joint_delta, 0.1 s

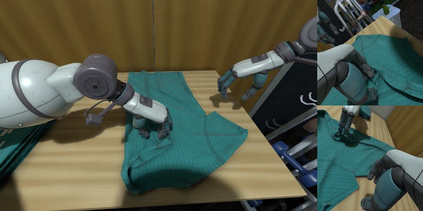R joints 116 78 -72 116 110 -65 -35, 630 -316 116, 5 0 -100, 35 94 1, 50, tips 21 23 153, 30 93 155, 6 93 154. L joints 110 48 -74 132 87 -63 -7, 516 2 51, 3 -1 -100, -3 100 -1, 29, tips 21 -33 153, 30 -83 155, 6 -83 155. Torso joints 278. Base. Head -3 44. Camera 260 -4 431, 72 -4 -70, -5 -100 0

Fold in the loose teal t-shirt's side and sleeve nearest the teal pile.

R500500500500500500500499t500500500i500500500m500500500 L486506493512460512500501t500501500i500500500m500500500 B500500500
